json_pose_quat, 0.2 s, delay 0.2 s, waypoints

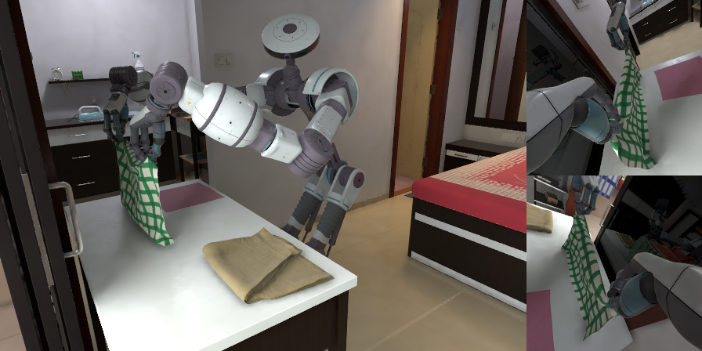R 849 -131 1134, 4 5 -100, 67 74 7, 0, tips 21 53 151, 31 68 154, 6 68 153. L 852 267 1135, 3 -8 -100, -41 91 -8, 0, tips 23 -51 151, 31 -70 154, 6 -67 152. Base. Camera 1135 1309 1394, -51 -80 -30, -84 55 -3
{"right": {"position": [0.849, -0.131, 1.134], "rotation": [0.012, 0.359, 0.933, 0.031], "gripper": 0.000, "thumb": [0.021, 0.053, 0.151], "index": [0.031, 0.068, 0.154], "middle": [0.006, 0.068, 0.153]}, "left": {"position": [0.852, 0.267, 1.135], "rotation": [0.006, -0.211, 0.977, -0.040], "gripper": 0.000, "thumb": [0.023, -0.051, 0.151], "index": [0.031, -0.070, 0.154], "middle": [0.006, -0.067, 0.152]}, "base": [0.000, 0.000, 0.000]}

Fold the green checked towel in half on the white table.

{"right": {"position": [0.872, -0.132, 1.112], "rotation": [0.015, 0.358, 0.933, 0.040], "thumb": [0.025, 0.081, 0.138], "index": [0.029, 0.050, 0.145], "middle": [0.006, 0.059, 0.149]}, "left": {"position": [0.876, 0.266, 1.113], "rotation": [0.012, -0.210, 0.976, -0.049], "thumb": [0.024, -0.068, 0.144], "index": [0.030, -0.058, 0.149], "middle": [0.007, -0.066, 0.151]}, "base": [0.000, 0.001, 0.000]}
